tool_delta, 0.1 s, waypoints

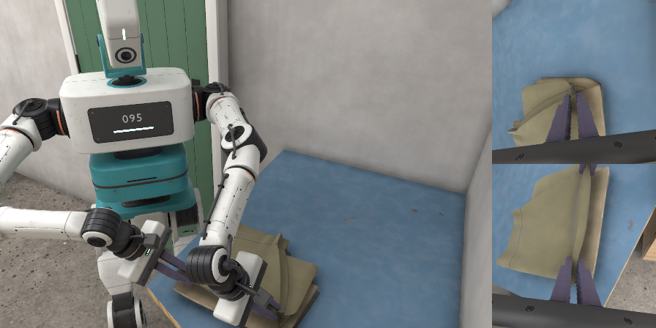R -133 668 623, 57 79 24, -37 51 -77, 9. L 60 669 530, 47 83 31, -37 50 -78, 11. Base. Camera 1533, 0 50 87, 100 -1 0

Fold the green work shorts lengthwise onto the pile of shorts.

R501509498499500500498 L501509499500501501498
